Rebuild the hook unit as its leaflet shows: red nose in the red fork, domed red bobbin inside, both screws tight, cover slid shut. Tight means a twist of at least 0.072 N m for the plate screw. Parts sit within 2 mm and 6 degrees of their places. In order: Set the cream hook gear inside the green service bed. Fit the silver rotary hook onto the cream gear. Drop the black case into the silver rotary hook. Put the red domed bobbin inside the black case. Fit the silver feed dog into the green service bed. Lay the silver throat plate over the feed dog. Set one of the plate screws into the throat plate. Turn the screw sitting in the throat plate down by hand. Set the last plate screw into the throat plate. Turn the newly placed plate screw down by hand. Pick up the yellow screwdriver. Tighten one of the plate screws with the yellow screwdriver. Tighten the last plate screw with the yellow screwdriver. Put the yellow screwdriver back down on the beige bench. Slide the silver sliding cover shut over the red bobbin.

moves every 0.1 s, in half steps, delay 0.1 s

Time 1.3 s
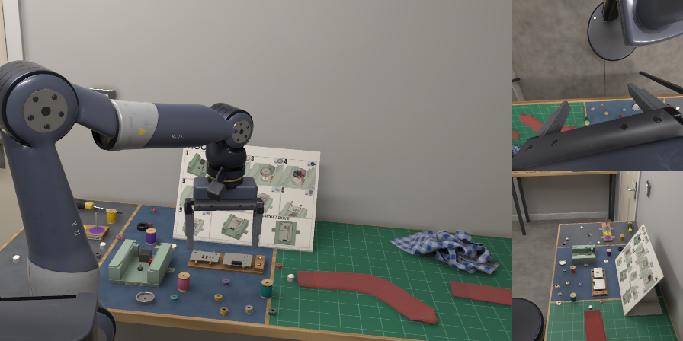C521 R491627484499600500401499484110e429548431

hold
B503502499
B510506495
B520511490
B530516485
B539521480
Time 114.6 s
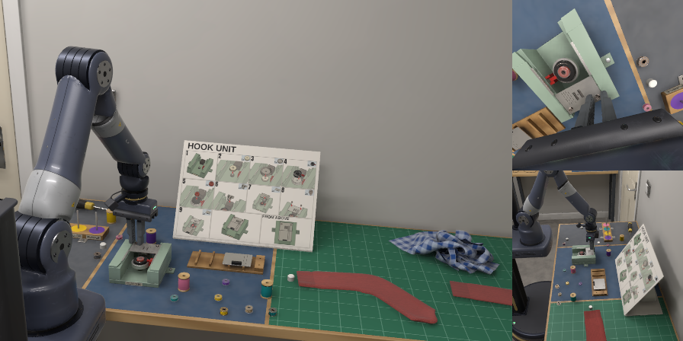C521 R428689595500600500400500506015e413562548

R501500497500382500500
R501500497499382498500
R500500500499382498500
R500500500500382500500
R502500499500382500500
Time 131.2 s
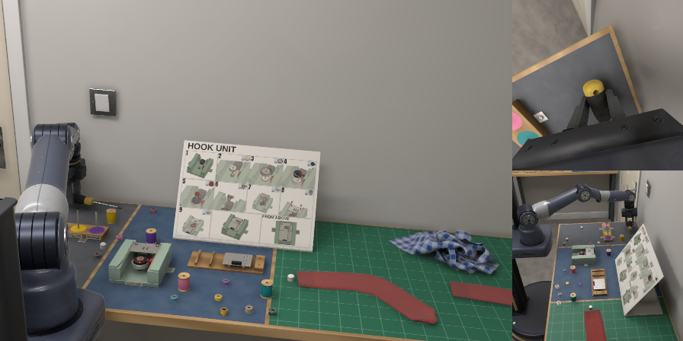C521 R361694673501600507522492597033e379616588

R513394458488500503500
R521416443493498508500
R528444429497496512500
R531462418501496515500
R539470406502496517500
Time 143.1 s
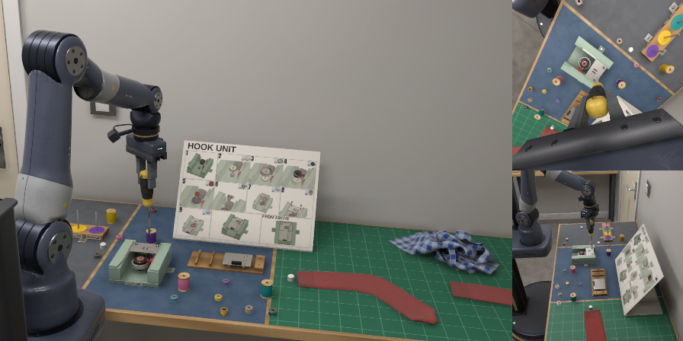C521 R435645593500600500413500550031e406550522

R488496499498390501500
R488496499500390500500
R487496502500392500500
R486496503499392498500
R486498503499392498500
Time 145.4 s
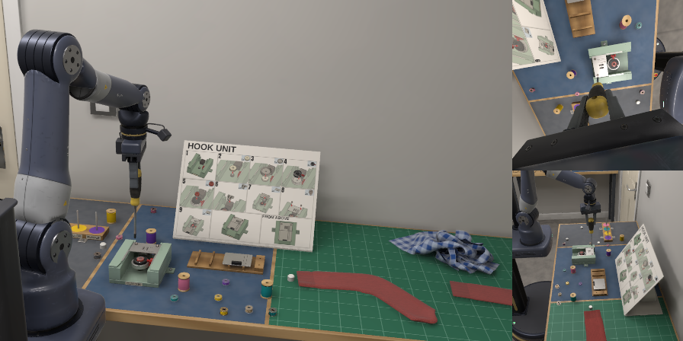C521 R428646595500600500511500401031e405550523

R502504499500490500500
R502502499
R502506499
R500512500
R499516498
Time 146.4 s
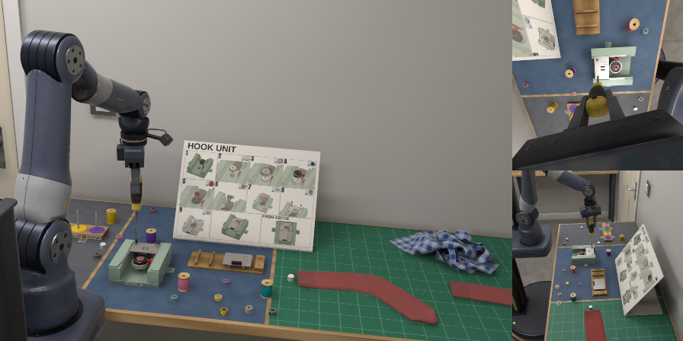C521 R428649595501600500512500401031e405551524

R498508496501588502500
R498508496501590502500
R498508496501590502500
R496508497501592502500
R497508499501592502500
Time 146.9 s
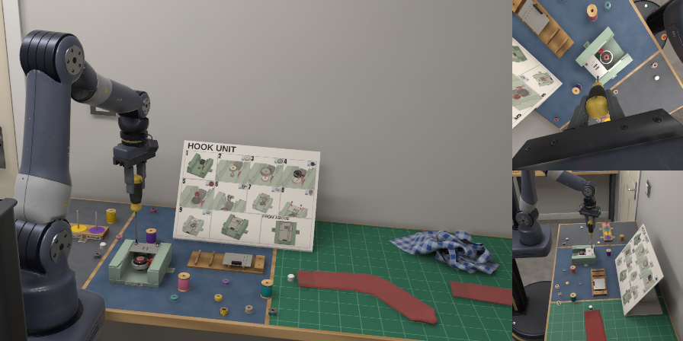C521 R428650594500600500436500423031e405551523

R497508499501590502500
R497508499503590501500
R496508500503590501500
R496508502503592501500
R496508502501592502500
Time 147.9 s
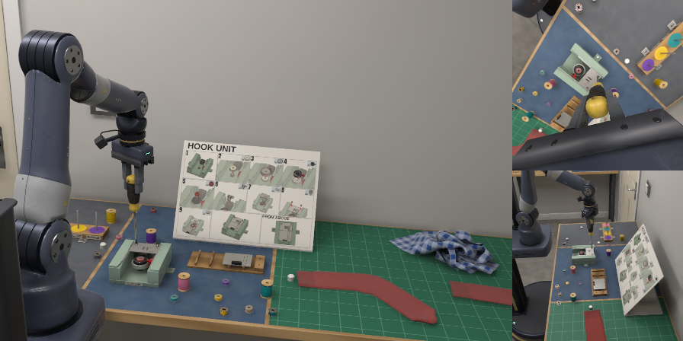C521 R426650594500600500428500570031e405551524

R499508503502572499500
R501508502502572499500
R501508502502572499500
R501508502502572499500
R501508502502568499500
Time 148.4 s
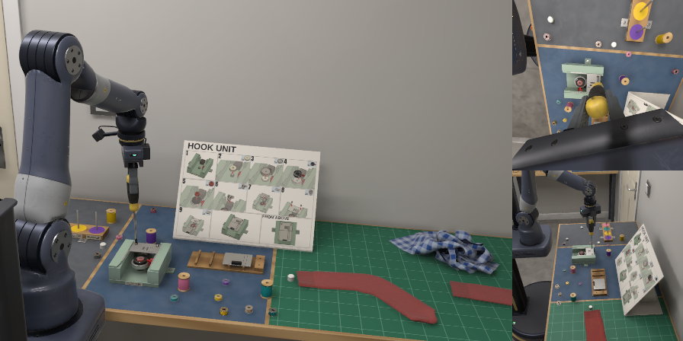C521 R426650595500600500485500599031e405551524

R503508501502544499500
hold
R502508499
hold
R502506499500504500500
R502494499
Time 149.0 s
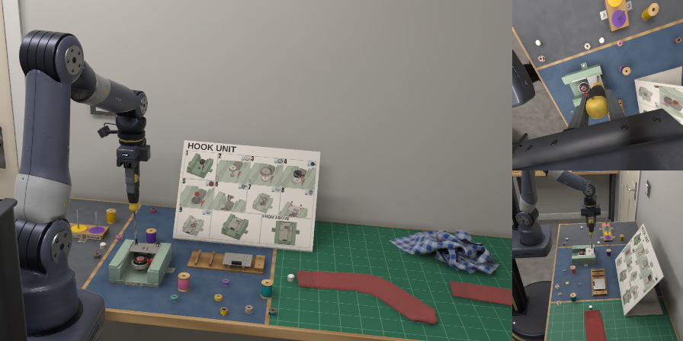C521 R426650595500600500509500600031e405551524

R501478502
R494452510501506497500
R482430527502506495500
R464448553503506488500
R447492583503506483500
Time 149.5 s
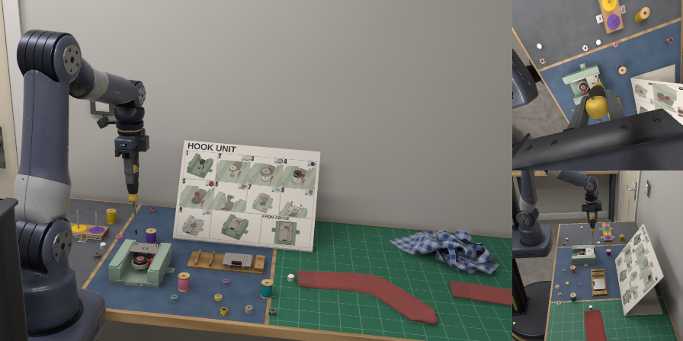C521 R423640599503600501512499599031e403551524

R439510599502506481500
R437512599502506481500
R437510599503506479500
R436510598505506478500
R436510598504506480500
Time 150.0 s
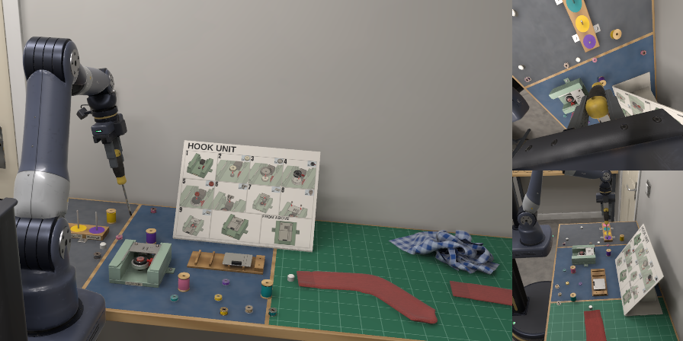C521 R408642623520598501517495598031e398557542

R438510597504506480500
R437508599504506480500
R439510599504506480500
R446518591504506480500
R453530578504504480500
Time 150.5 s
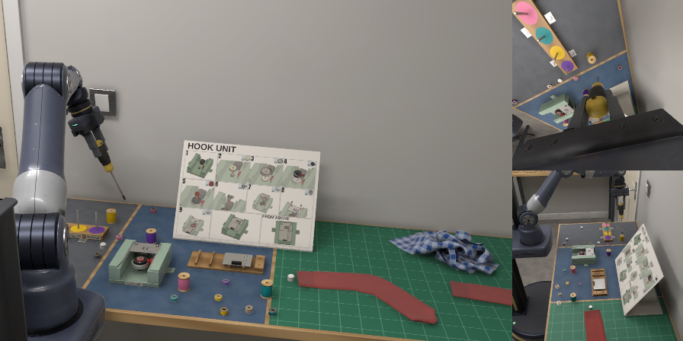C521 R389646653541591502522488597031e382583572

R469550555501502488500
R483566535498500496500
R497566521498500501500
R498560514499500503500
R494550510500498504500
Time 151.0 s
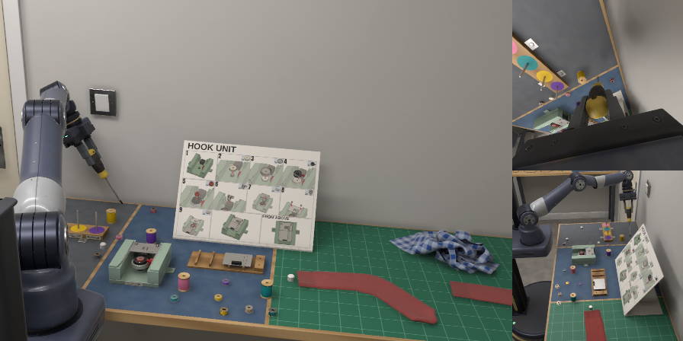C521 R382661665547588500522488597031e377603583

R486542507500498509500
R468538511503498516500
R452544516506498526500
R449556518506496530500
R451558517507496532500
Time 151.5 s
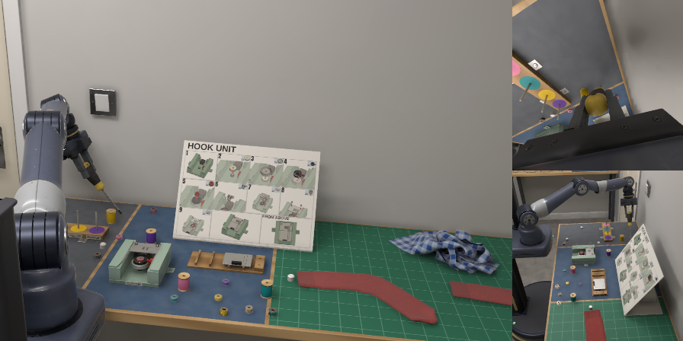C521 R375671668537593503522488597031e376608585

R457558516509496531500
R463562516509496531500
R469566513506496530500
R475566512503498530500
R483562511502498521500
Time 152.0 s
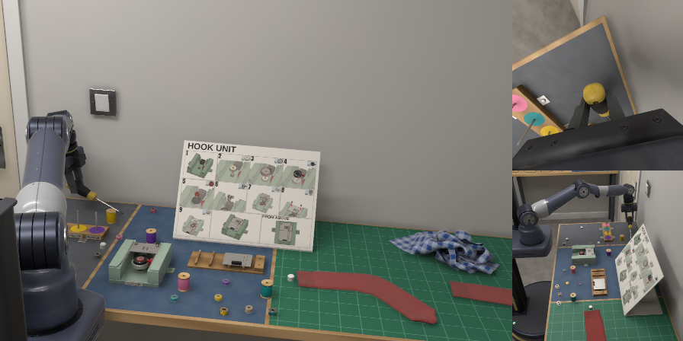C521 R364688672513599509522488597031e377613587

R488554508500500513500
R494540505
R498524501
R500510500
hold
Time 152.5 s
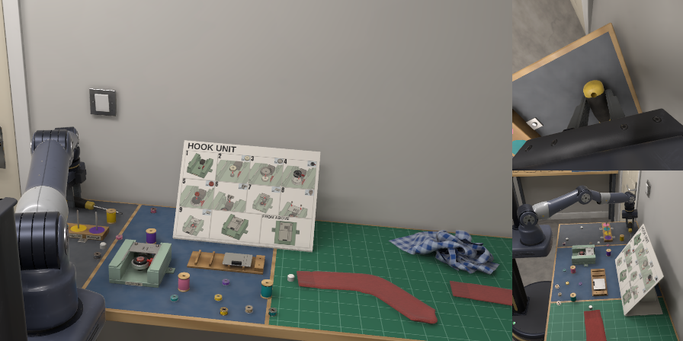C521 R361701674504600509523491597031e378622589

hold
R500504500502498504516
hold
R502500499501498502500
hold
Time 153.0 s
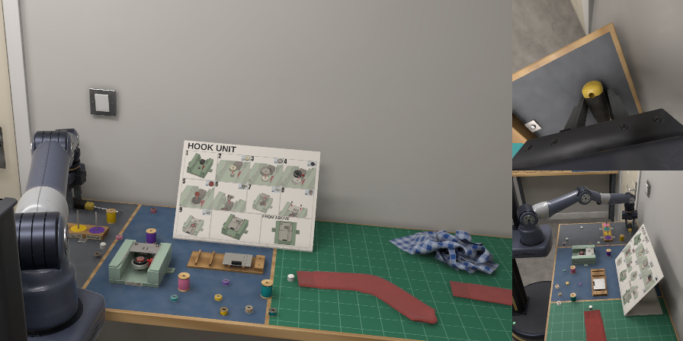C521 R360701675503600509522491597043e378622589

R501494497
R502484495498500501500
R502468490496500502500
R504446485495500503500
R509426478492500502475
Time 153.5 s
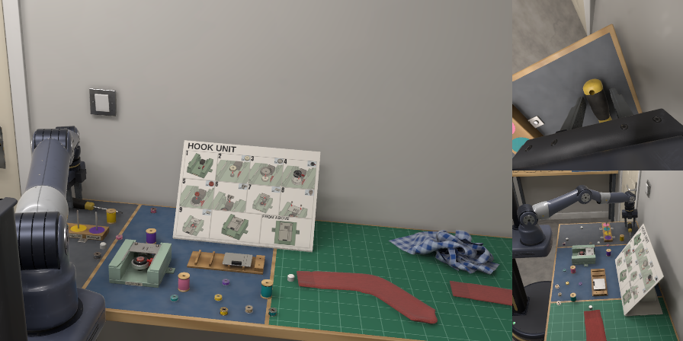C521 R360697673502600507522493597047e379618589

R523412465490500503500
R542412453490498503500
R569438445492498502500
R590472439496498500500
R604490434498498501500
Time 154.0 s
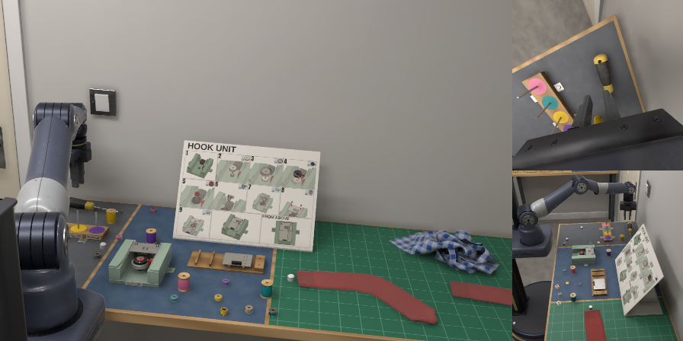C521 R372678663500600500521500598022e387594581

R604494434500496500500
R606496435500496500500
R603498437500496500500
R605498436
R605496436499498498500
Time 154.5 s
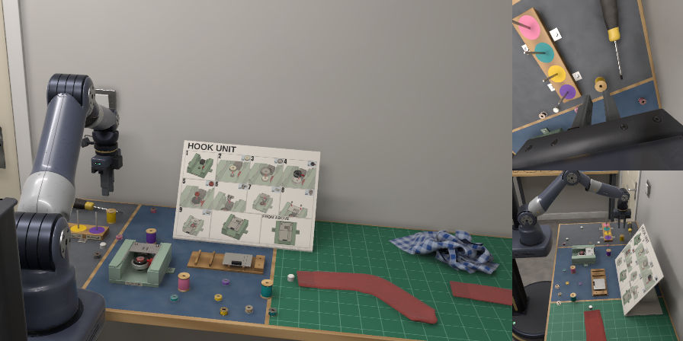C521 R400677646499600500518500598022e401578569

R605496436499496498500
R606498435
R605498436500498500500
R603498437497496499500
R605498436497496499500
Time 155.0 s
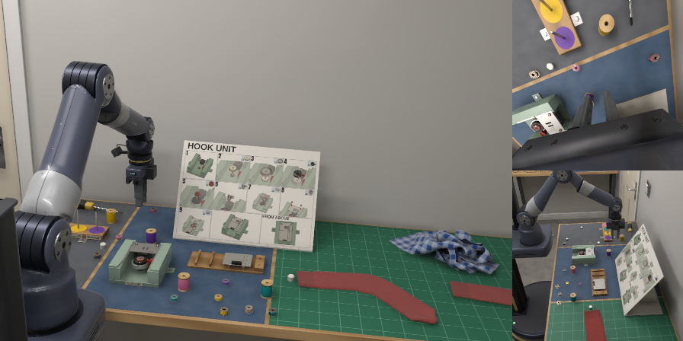C521 R429677629500600501515500599022e414571560

R606498433
R604496434500498500500
R603496437499496498500
R605498436499496498500
R605498436
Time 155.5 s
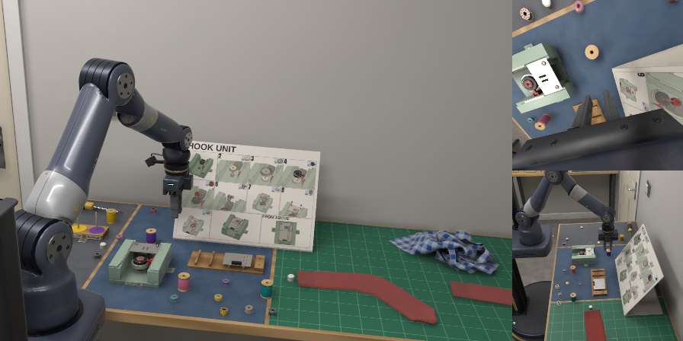C521 R455677614500600500512500599022e424568553

R603498437500498500500
R605498436499496498500
R601498438499496498500
R596502440
R580514450500498500500
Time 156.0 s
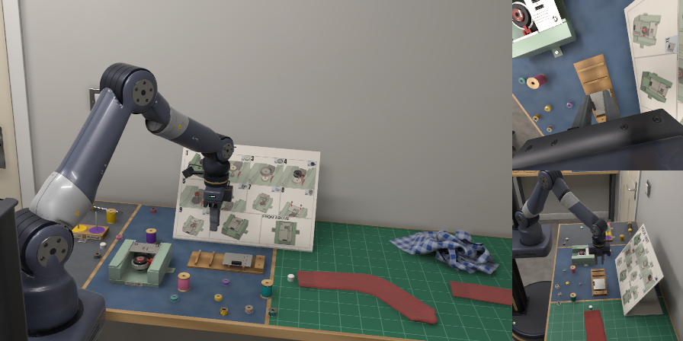C521 R486676596500600500509500600022e440570544

R558528463
R530534479499498498500
R510530493
R502516499
hold
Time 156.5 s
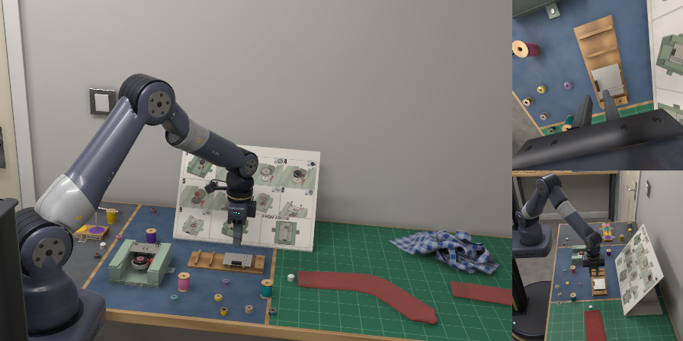C521 R497684590500600500508500600022e447575544

hold
R497498499
hold
hold
hold
R499508498
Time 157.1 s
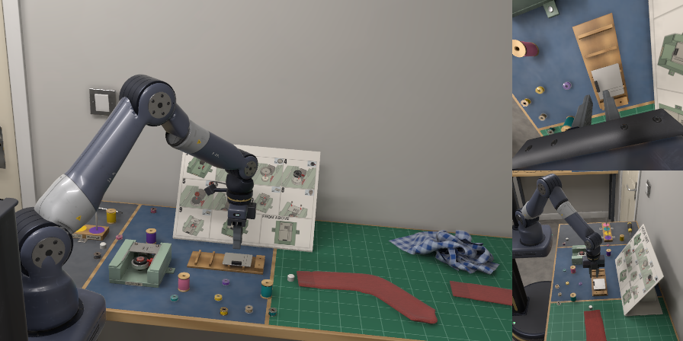C521 R497684590500600500508500600022e446574544

R499520498
R499534498
R497542499500502500500
R497542499
R499538498
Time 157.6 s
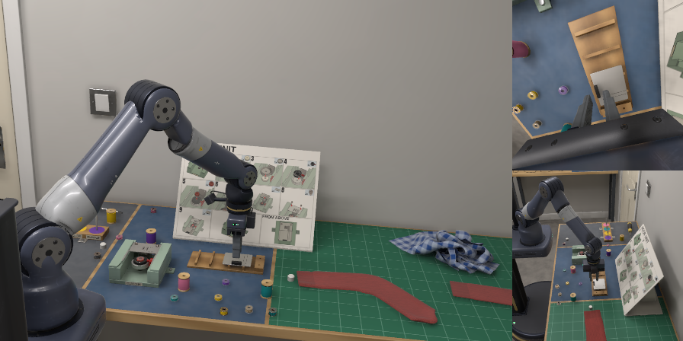C521 R497693590500600500509500600022e449579547

R499528498
R499520498500500500478
hold
R499502498
hold
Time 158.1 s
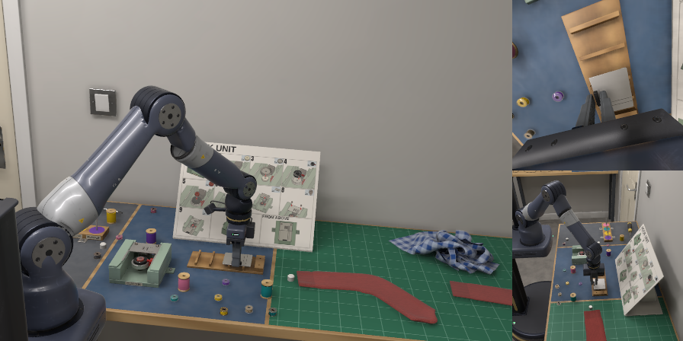C521 R497698590500600500509500600007e451581548

hold
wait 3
R499486498
R499470498
R497446499
R494428496
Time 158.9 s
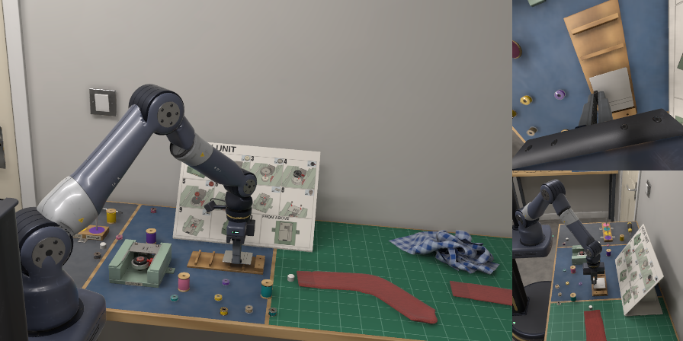C521 R497694590500600499509501600006e449578547

R472420484
R446426471
R421454456
R405482446
R399496442
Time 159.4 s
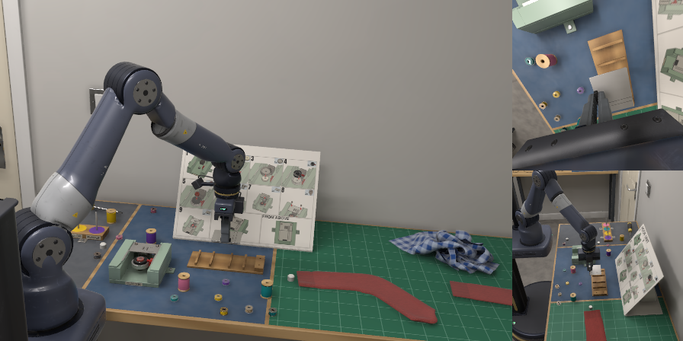C521 R483677582500600500508500600006e435563536

R397498443
R396498441
R398498441501500502500
R396500441
R398500445
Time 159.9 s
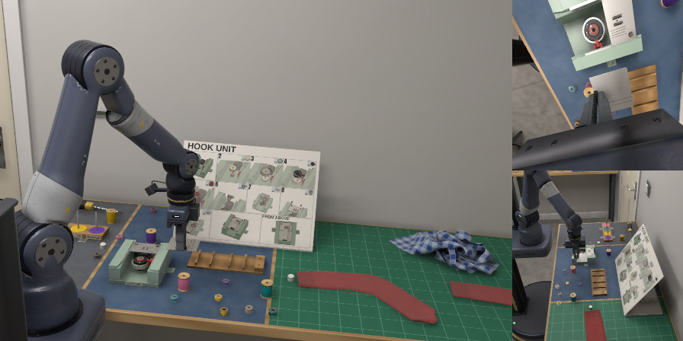C521 R456677566500600500509500600006e418553524

R402500445
R406506448
R427524460
R455540475
R476540487
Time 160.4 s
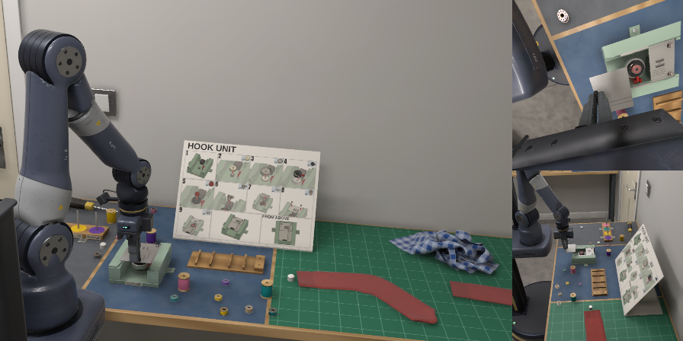C521 R433681553500600500509500600006e409550518

R491530495
R500516500
hold
hold
hold
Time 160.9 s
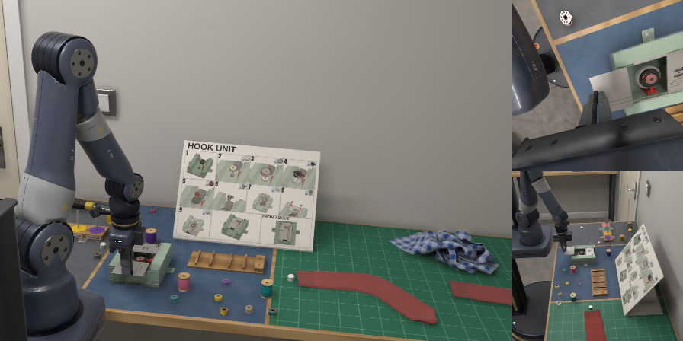C521 R431686552500600500509500600006e411551522

R500500500
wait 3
R501510497
R502518499
R503516507498500501500
R504510518
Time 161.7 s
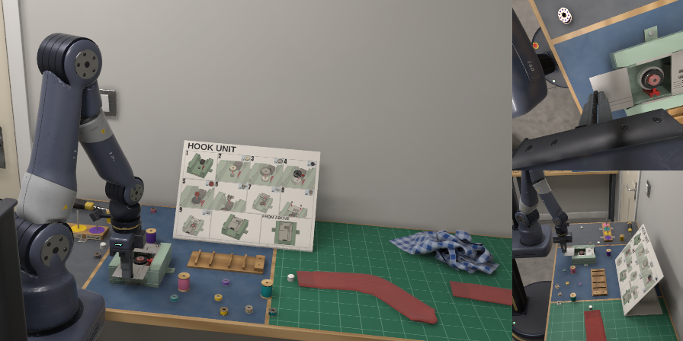C521 R431689552500600499509501600006e414552526

R502504523
R502500521
R501500511
hold
R500500500
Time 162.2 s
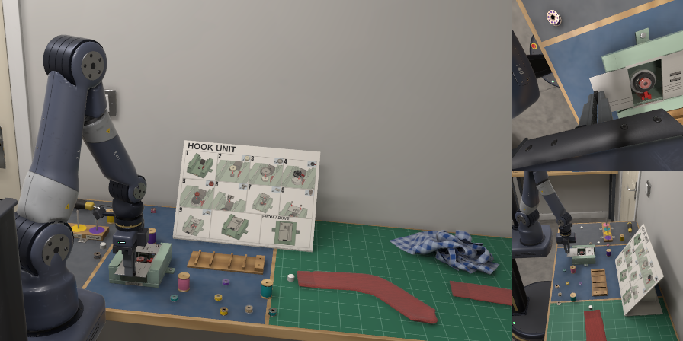C521 R431690556500600499509501600006e415553528

hold
R501500502
R502500513
R503500525
R504500536
R504500540502500499500
R504500540
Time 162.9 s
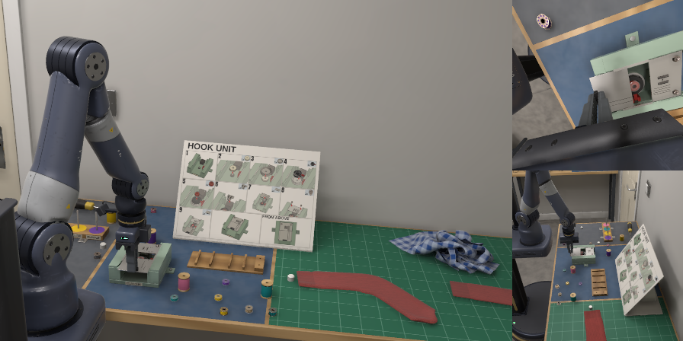C521 R432690563500600499509501600006e415555532

R503500534
R503500525
R502500517
R503500510
hold
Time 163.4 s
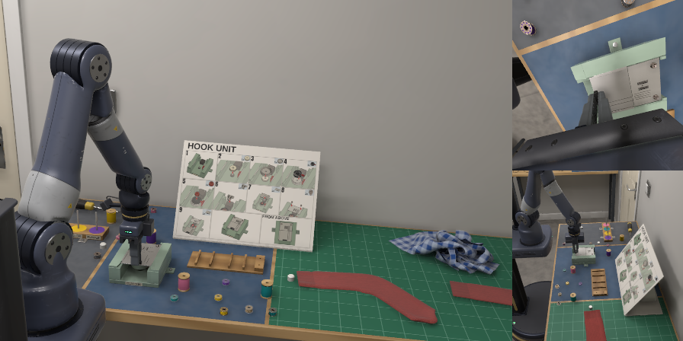C521 R432690569500600499509501600006e415556535

hold
R501500502502500499512
hold
hold
hold
R501492497
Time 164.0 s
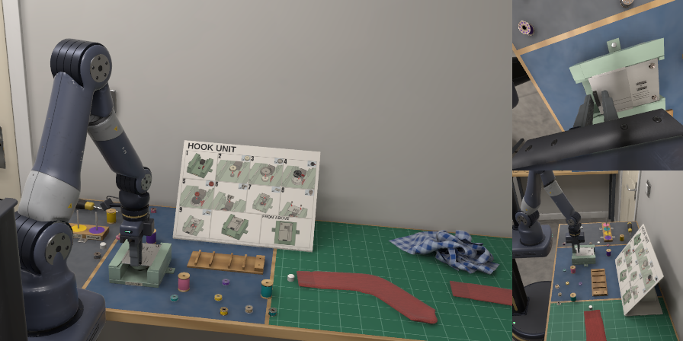C521 R433690570500600500508500600018e415556535

R501480497
R499462498
R499444498
R501424493500500500540
R499410485500500500540
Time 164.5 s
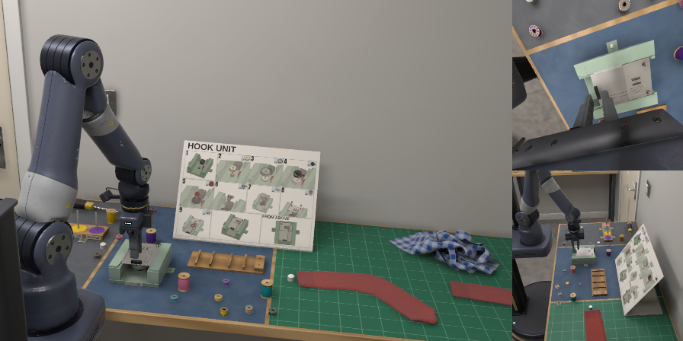C521 R433682570500600500508500600018e412553528

R498410481500500500540
R498418481
R499438485
R501460488
R501478493
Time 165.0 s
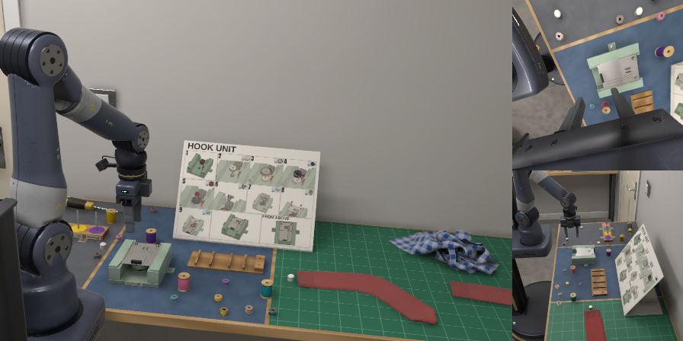C521 R432659565500600500508499600059e400548506

hold
R500498500
hold
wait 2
R501500502
hold
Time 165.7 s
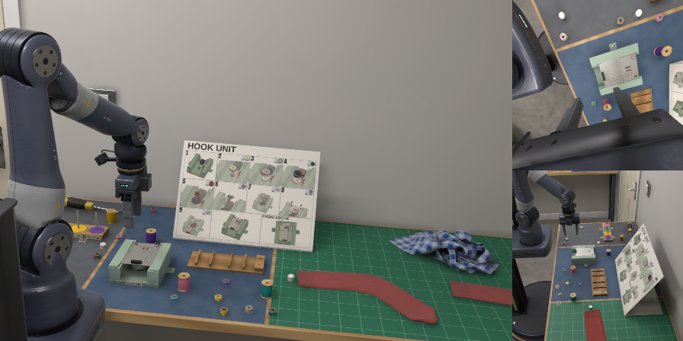C521 R432657565500600500508500600059e400548505

R503500501
hold
hold
R500500500
hold
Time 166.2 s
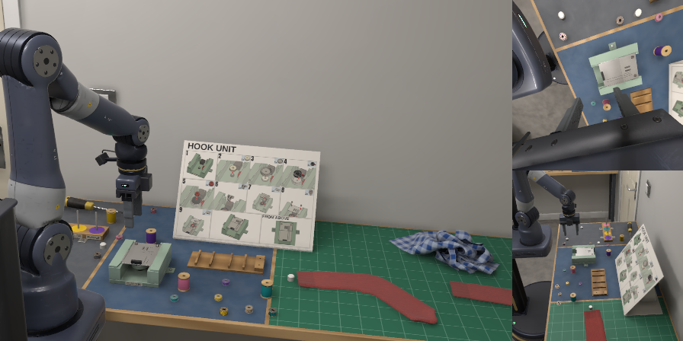C521 R432657565500600500508500600059e400548505

hold
hold
hold
hold
hold
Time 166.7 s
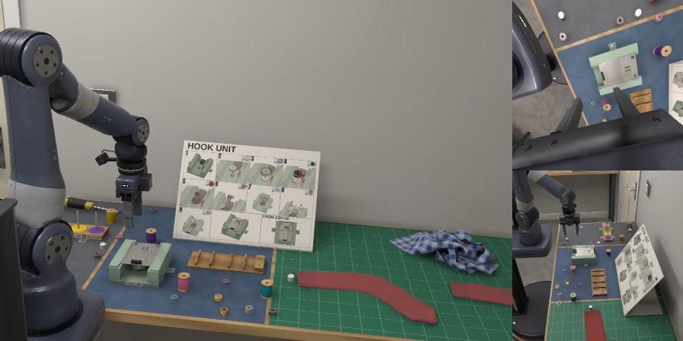C521 R432657565500600500508500600059e400548505

done
